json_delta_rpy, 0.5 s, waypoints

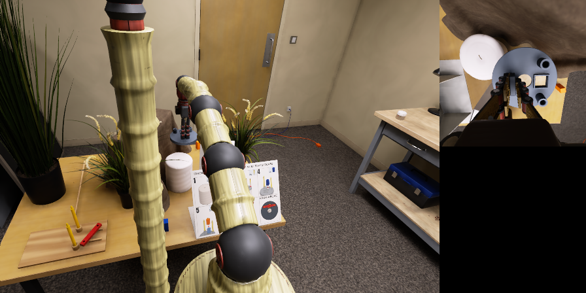R 856 145 263, -1 0 -100, 98 19 -1, 11. Base. Camera -303 134 943, 83 -13 -54, -11 -99 7

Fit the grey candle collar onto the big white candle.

{"arm": {"position": {"x": 7.9, "y": -4.0, "z": -20.9}, "rotation": {"roll": 0.1, "pitch": -0.6, "yaw": 0.0}, "grip": 0.00}}
